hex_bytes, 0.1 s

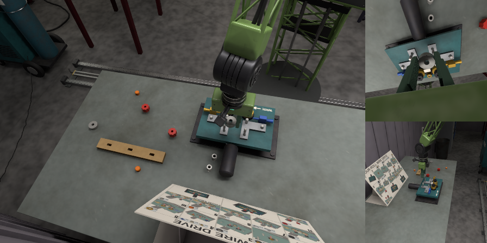R 85 666 407, 0 100 0, -96 0 28, 35. Base. Camera 1648, -8 84 54, 100 10 0

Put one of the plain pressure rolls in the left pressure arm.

75975F836800800800C71800800800
